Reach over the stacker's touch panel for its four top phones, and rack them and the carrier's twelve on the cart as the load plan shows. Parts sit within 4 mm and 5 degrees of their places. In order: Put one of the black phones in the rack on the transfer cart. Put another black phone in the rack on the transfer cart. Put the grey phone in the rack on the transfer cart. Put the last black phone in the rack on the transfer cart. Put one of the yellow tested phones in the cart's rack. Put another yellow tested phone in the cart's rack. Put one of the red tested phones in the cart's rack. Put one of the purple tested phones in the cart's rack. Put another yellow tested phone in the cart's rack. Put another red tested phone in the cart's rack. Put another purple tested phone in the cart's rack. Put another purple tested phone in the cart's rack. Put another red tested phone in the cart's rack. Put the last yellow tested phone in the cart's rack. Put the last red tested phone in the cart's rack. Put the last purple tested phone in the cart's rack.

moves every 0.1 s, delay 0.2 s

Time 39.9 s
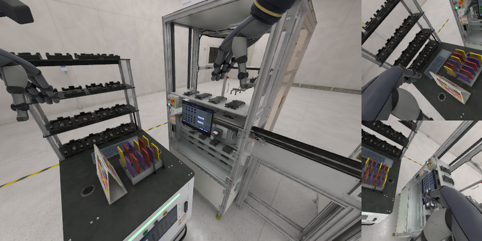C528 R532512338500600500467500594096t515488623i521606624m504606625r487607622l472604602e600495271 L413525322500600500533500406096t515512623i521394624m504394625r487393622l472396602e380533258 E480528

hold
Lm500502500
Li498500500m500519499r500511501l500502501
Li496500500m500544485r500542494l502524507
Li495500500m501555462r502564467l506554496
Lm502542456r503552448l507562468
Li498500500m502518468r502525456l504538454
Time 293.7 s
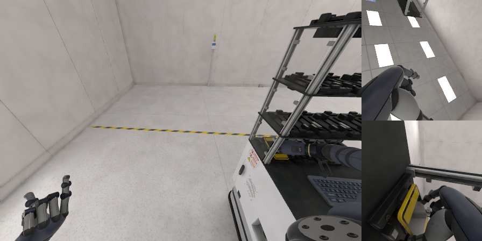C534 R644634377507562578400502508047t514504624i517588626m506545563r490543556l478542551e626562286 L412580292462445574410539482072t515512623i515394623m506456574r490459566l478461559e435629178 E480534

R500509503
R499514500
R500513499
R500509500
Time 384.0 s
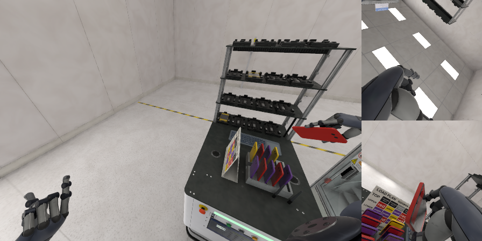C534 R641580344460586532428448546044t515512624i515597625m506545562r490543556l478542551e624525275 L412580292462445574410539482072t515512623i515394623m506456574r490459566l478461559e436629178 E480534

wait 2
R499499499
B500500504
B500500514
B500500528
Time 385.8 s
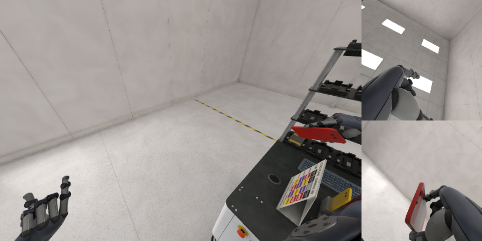C534 R641580345459585532427448545044t515512624i515597625m506545562r490543556l478542551e624526275 L412580291462445574410539482072t515512623i515394623m506456574r490459566l478461559e436629178 E480534

B499501533
R501500498 L501500500 B499501520
hold
R502499498t500524496i502477502
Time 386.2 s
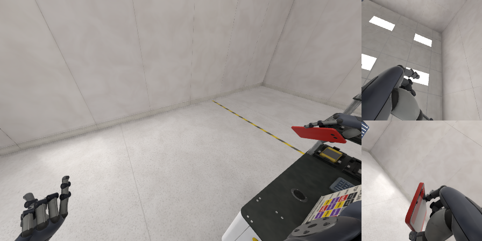C534 R641580345459585532427448545044t515512624i515597625m506545562r490543556l478542551e625526275 L412580291462445574410539482072t515512623i515394623m506456574r490459566l478461559e436629178 E480534

hold
R500499499 L500500500
hold
hold
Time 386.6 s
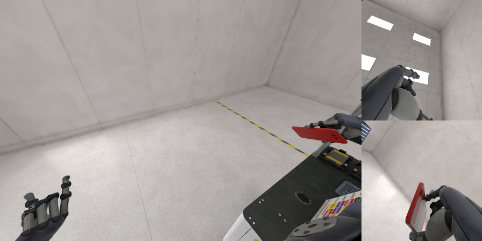C534 R641580344459585533427448545044t514512624i516597626m506545562r490543556l478542551e624526275 L412580292462445574410539482072t515512623i515394623m506456574r490459566l478461559e435629178 E480534

hold
B500500500
hold
Rt503524496 B501500499
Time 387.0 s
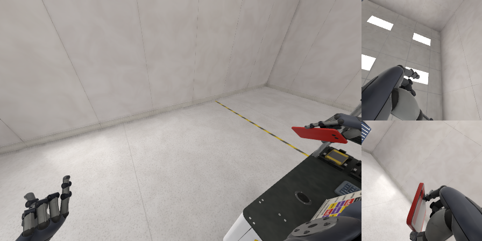C534 R641580344459585532427448545044t513512624i516597626m506545562r490543556l478542551e625526275 L412581292462445574410539482072t515512623i515394623m506456574r490459566l478461559e436629178 E480534

B503500497
B507500494
B511500490
B514500485
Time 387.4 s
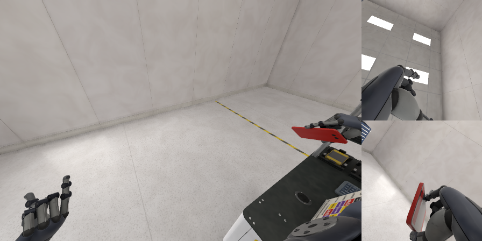C534 R641580344459585533427448545044t514512624i516597626m506545562r490543556l478542551e624526275 L412580292462445574410539482072t515512623i515394623m506456574r490459566l478461559e435629178 E480534

B517500481
B521499479
R500499499 L500500500 B524499475
B527499471
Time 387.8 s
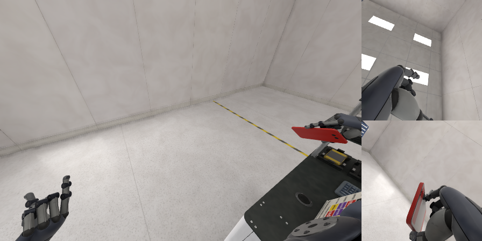C534 R641580344459585533427448545044t514512624i516597626m506545562r490543556l478542551e624526275 L412581292462445574410539482072t515512623i515394623m506456574r490459566l478461559e436629178 E480534

R500500500 B531499469
Rt503523496i499477501 B535498466
B537498463
B540497461
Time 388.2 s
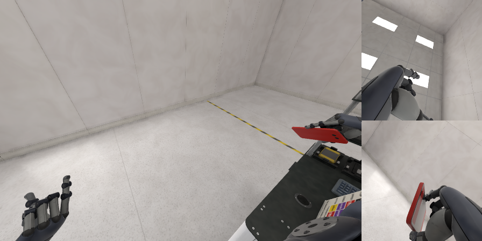C534 R641580344459585533427448545044t514512624i516597626m506545562r490543556l478542551e624526275 L412580292462445574410539482072t515512623i515394623m506456574r490459566l478461559e436629178 E480534

B543497461
L500500501 B547497460
B549497460
B552497457
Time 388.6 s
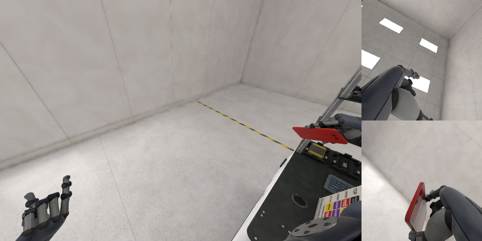C534 R642580344459585533427448545044t516512624i514597625m506545562r490543556l478542551e624526275 L412580292462445574410539482072t515512623i515394623m506456574r490459566l478461559e436629178 E480534

B554496456
Rt500524497i502477502 B557496455
B559496455
B561496455
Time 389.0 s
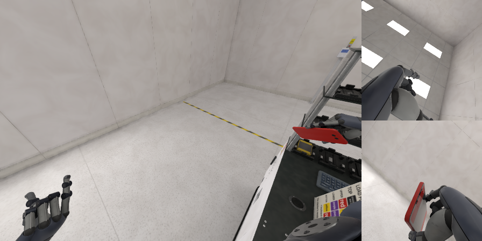C534 R642580344459585533427448545044t516512624i514597625m506545562r490543556l478542551e625526275 L412581292462445574410539482072t515512623i515394623m506456574r490459566l478461559e436629178 E480534

B563496452
B566496451
B568496449
R501500500 B569496447
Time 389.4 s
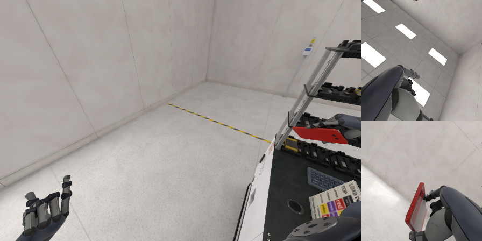C534 R642580344459585533427448545044t515512625i515597626m506545562r490543556l478542551e625526275 L412581292462445574410539482072t515512623i515394623m506456574r490459566l478461559e436629178 E480534

B570496446
B571495444
B573495443
B574495443
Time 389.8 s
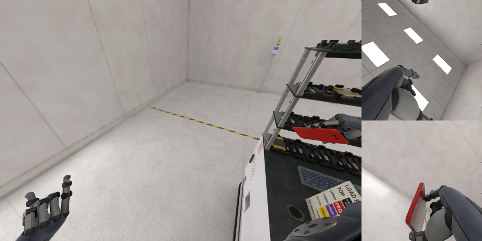C534 R642580344459585533427448545044t515512625i515597626m506545562r490543556l478542551e625526275 L412581292462445574410539482072t515512623i515394623m506456574r490459566l478461559e436629178 E480534

B575495444
B576495442
B577495442
B577495441
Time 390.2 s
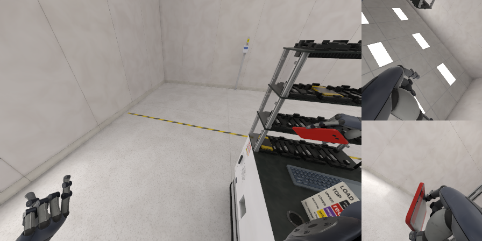C534 R642580344459585533427448545044t515512625i515597626m506545562r490543556l478542551e625526275 L412581292462445574410539482072t515512623i515394623m506456574r490459566l478461559e436629178 E480534

B577495442
B577496442
B577496442
B577496441
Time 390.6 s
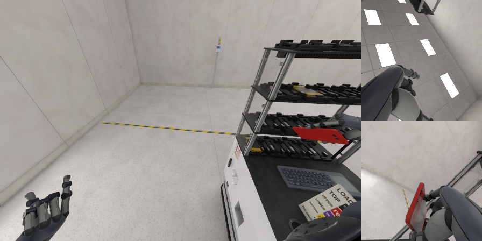C534 R642580344459585533427448545044t515512625i515597626m506545562r490543556l478542551e625526275 L412581292462445574410539482072t515512623i515394623m506456574r490459566l478461559e436629178 E480534

B577496441
B577496441
B576496441
B575496442
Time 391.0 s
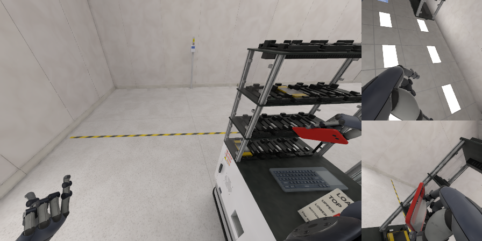C534 R642580344459585533427448545044t515512625i515597626m506545562r490543556l478542551e625526275 L412581292462445574410539482072t515512623i515394623m506456574r490459566l478461559e436629178 E480534

B574496443
B573496443
B572496444
B571496445
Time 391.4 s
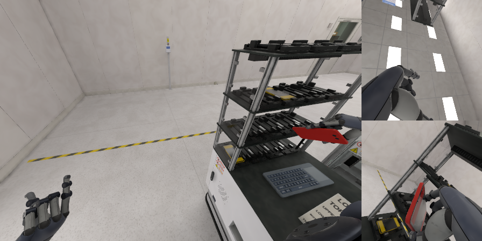C534 R642580344459585533427448545044t515512625i515597626m506545562r490543556l478542551e625526275 L412581292462445574410539482072t515512623i515394623m506456574r490459566l478461559e436629178 E480534

B570496447
B568497448
B566497450
B564497450
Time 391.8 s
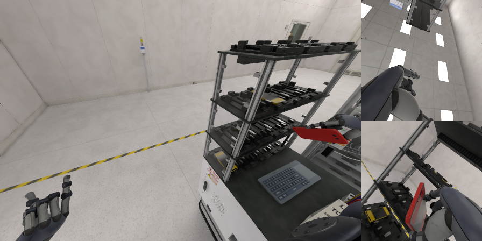C534 R642580344459585533427448545044t515512625i515597626m506545562r490543556l478542551e625526275 L412581292462445574410539482072t515512623i515394623m506456574r490459566l478461559e436629178 E480534

B562497452
B560497454
Rt500524496i502478501 B557498456
R500499500 B555498458
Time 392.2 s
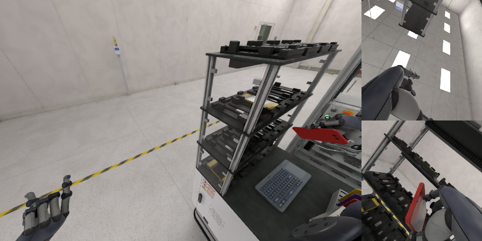C534 R642580344459585533427448545044t515512625i515597626m506545562r490543556l478542551e625526275 L412581292462445574410539482072t515512623i515394623m506456574r490459566l478461559e436629178 E480534

B553498460
B550498461
B547498463
B545498466
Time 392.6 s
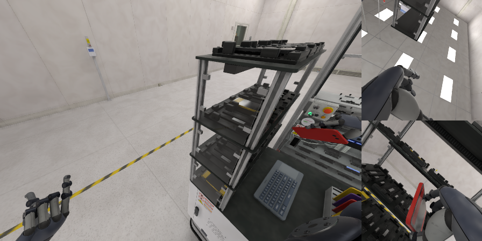C534 R642580344459585532427448545044t514512625i516597625m506545562r490543556l478542551e625526275 L412581292462445574410539482072t515512623i515394623m506456574r490459566l478461559e436629178 E480534

Rt503524496 B542499469
B539499472
B535499473
B532499475
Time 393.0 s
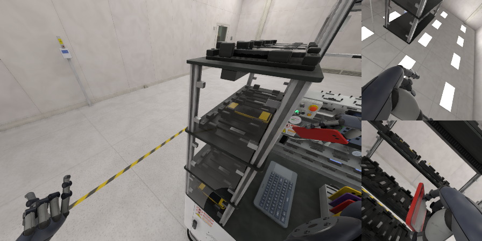C534 R642580344459585532427448545044t513512625i516597625m506545562r490543556l478542551e625526275 L412581292462445574410539482072t515512623i515394623m506456574r490459566l478461559e436629178 E480534

R500499499 B529499478
B527499481
B523500484
R499499500 L499500498 B519500487
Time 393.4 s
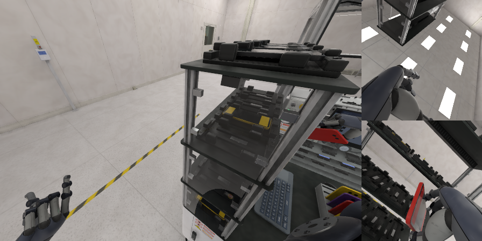C534 R642580344459585533427448545044t514512625i516597625m506545562r490543556l478542551e625526275 L412581292462445574410539482072t515512623i515394623m506456574r490459566l478461559e436629178 E480534

Rt503523496i499478501 B516500488
B513500489
B509500492
B505500494
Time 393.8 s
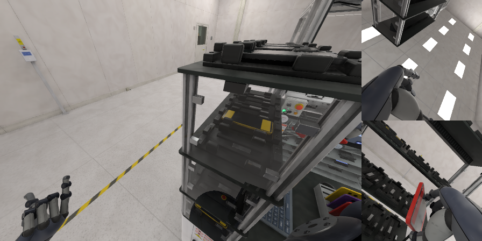C534 R641580344459585532427448545043t515513625i516597625m506545562r490543556l478542551e625526274 L412581291461445574410539482072t515512623i515394623m506456574r490459566l478461559e436629178 E480534

hold
hold
hold
hold
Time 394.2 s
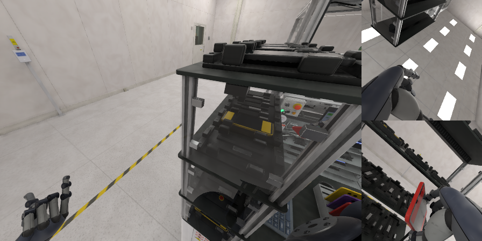C534 R641580344459585532427448545043t516513625i514598625m506545562r490543556l478542551e625526274 L412581291462445574410539482072t515512623i515394623m506456574r490459566l478461559e436629178 E480534

hold
Rt500523496
hold
hold
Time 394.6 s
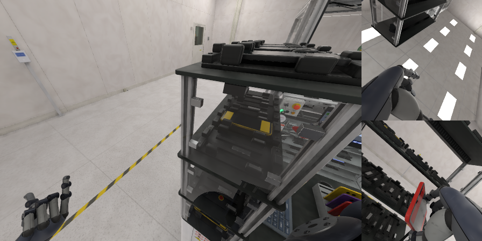C534 R641580344459585533427448545043t516513625i514598625m506545562r490543556l478542551e624526275 L412580292462445574410539482072t515512623i515394623m506456574r490459566l478461559e436629178 E480534

hold
hold
R492504497503496498500
R483508494507491497500
R477511491510488496500
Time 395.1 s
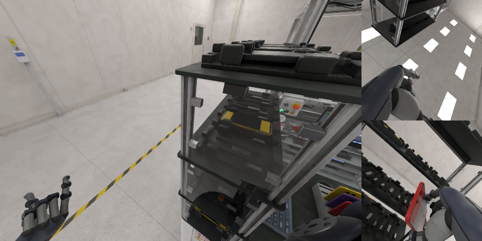C534 R641580344459585533427448545043t515513625i514598625m506545562r490543556l478542551e624526275 L412580292462445574410539482072t515512623i515394623m506456574r490459566l478461559e436629178 E480534

R475513490511487495500
R475515489511486494500
R476516488511486494500
R478519488511486495500t499523496i502477502
